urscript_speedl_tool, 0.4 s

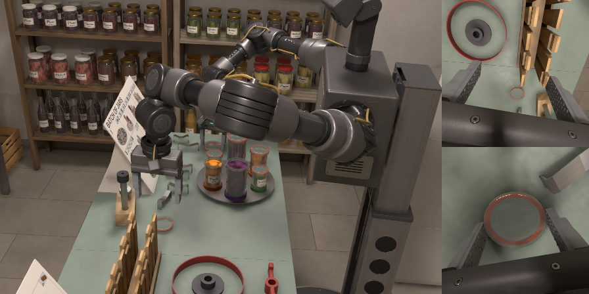R 6 974 1716, 0 100 0, -93 0 37, 77. L -123 693 966, 0 100 0, -98 0 18, 87. Base. Camera 993, 2 50 87, 100 -4 0

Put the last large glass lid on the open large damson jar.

speedl(in_tool([0.008, -0.006, -0.030, 0.00, 0.01, 0.00]), a=5) # right
rq_move(99) # right
speedl(in_tool([0.000, 0.000, 0.000, 0.00, 0.00, 0.00]), a=5) # left
rq_move(53) # left
set_base([0.000, 0.000, 0.000])
